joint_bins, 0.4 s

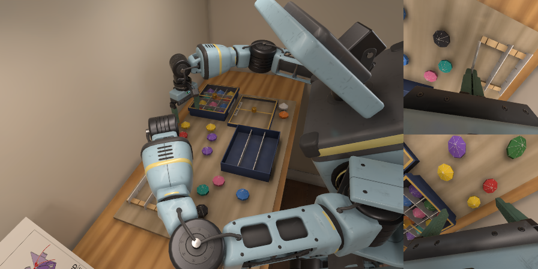R joints 130 13 -96 52 -80 92 -122, 659 -129 94, 0 0 -100, 33 94 0, 110. L joints 121 39 -80 96 91 -100 -25, 543 200 90, 1 -1 -100, 99 14 0, 1. Torso joints 346. Base. Camera 231 609 693, 34 -68 -65, -92 -38 -9

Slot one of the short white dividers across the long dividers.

128 128 128 128 128 128 128 255 127 121 131 155 132 128 219 0 128 128 128 128
